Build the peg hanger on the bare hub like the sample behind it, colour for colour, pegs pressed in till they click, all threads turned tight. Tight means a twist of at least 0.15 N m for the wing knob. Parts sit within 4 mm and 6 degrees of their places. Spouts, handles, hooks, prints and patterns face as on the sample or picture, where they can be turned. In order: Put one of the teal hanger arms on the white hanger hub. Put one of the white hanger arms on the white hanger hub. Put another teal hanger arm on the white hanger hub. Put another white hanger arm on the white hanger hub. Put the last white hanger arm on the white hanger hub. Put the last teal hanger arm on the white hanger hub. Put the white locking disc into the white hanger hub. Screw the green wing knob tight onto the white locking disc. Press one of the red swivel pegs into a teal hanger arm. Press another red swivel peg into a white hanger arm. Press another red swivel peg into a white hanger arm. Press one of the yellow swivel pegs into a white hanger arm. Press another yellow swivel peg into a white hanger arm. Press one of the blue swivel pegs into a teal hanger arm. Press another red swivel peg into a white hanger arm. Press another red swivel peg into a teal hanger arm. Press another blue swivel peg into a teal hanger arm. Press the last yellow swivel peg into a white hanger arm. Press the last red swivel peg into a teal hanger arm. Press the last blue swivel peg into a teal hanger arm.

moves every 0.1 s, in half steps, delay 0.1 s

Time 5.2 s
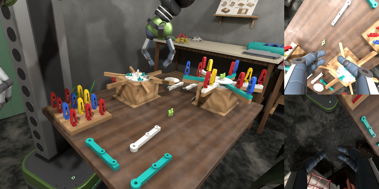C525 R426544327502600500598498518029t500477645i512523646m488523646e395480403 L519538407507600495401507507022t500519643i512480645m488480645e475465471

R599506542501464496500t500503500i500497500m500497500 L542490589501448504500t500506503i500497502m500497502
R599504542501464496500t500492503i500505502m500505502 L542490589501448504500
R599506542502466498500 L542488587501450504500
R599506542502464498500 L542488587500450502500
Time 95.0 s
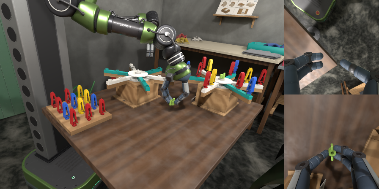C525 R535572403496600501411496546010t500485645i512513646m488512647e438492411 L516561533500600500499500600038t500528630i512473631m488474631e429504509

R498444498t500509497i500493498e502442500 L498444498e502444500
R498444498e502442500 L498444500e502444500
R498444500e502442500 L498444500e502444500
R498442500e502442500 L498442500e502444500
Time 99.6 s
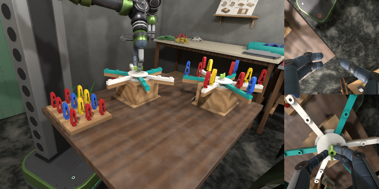C525 R500552440498600504479496598010t500485645i512512646m488511646e420470424 L516535533500600500499500600038t500528630i512473631m488474631e430475509

R498500498500544500500
R496500499500586500500
R496500499500622500500
R496500499500636502500
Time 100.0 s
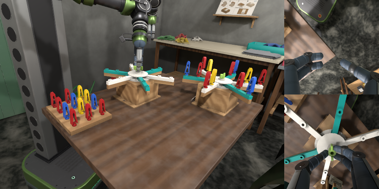C525 R500552440500600505504495600010t500485645i512512646m488511646e423469424 L516535533500600500499500600038t500528630i512473631m488474631e430475509

R496500499500642502500
R496500499500642502500
R494500499498644502500
R494500499500644502500
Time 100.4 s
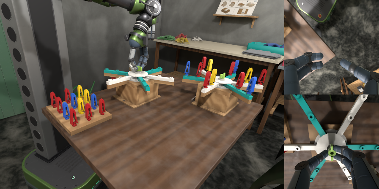C525 R499552440504600504570494571010t500485645i512512646m488511646e432465425 L516535533500600500499500600038t500528630i512473631m488474631e430475509

R494500499500644502500
R496500499500638502500
R496500499500602502500
hold
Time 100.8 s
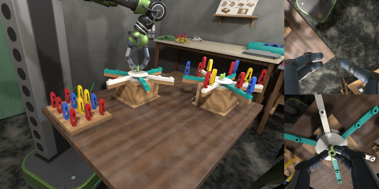C525 R499552440505600501600495504010t500485645i512512646m488511646e435464422 L516535533500600500499500600038t500528630i512473631m488474631e430475509

hold
R496500499
R496500499500504500500
hold
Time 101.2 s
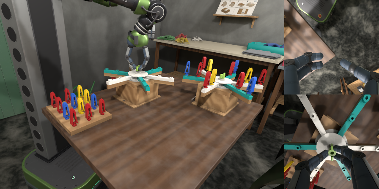C525 R499552440505600500599495486010t500485645i512512646m488511646e435464421 L516535533500600500499500600038t500528630i512473631m488474631e430475509

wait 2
R498500498t500507498i500495499m500492497
R500498498t500502499i500498499m500497499
R508494498500500502500t500499500i500501500m500501500
R516490500501500504500t500498500i500502500m500502500
R523490511502494502500t500497500i500503500m500503500
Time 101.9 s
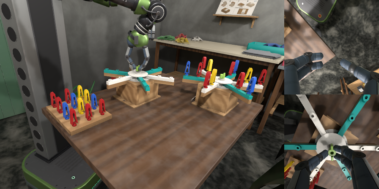C525 R499552440504600500599496486012t500483645i512513646m488512646e435464421 L516535533500600500499500600038t500528630i512473631m488474631e430475509

R528490525502490498500t500497500i500505500m500505500
R532492532502484491500t500490499i500513500m500514500
R537492531502482489500t500484499i500517500m500518500
R540494522502482491500t500484498m500515500
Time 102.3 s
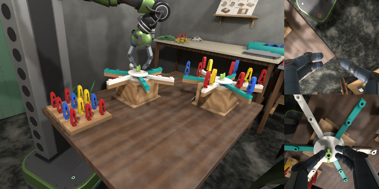C525 R503551442504600501599496490027t500475646i512519646m488518646e440461423 L516535532500600500499500600038t500528630i512473631m488474631e430475509

R541496509501482494500t500492499i500508500
R536498498499482496500t500501500
R533498484500482498500t500505501
R525498474500482498500t500506501
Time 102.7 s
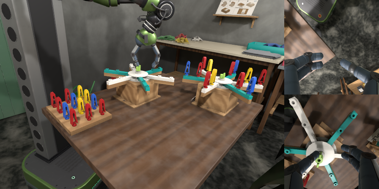C525 R509551445508600502600492500055t500461645i512532646m488532646e447456425 L516535533500600500499500600038t500528630i512473631m488474631e430475509

R517498466498482498500t500506501
R502498461498482498500
R489498461498482498500t500503500
R474498467498482498500
